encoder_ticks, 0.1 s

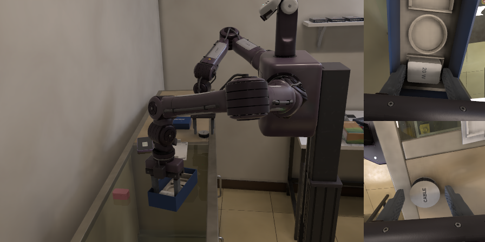R joints 123 46 -128 128 -66 10 77, 374 -187 27, -1 0 -100, 100 -1 -1, 68. L joints 129 64 -137 110 -75 11 27, 435 351 34, 0 1 -100, -97 23 0, 61. Torso joints 796. Base. Camera 210 1216 605, 17 -92 -35, -98 -17 -5
3448,2573,593,3508,1292,2160,2926,68,3516,2780,489,3297,1200,2171,2355,61,796,0,0,2048

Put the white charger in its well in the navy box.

3446,2573,592,3508,1293,2159,2926,48,3516,2782,488,3297,1200,2172,2353,68,795,0,0,2048
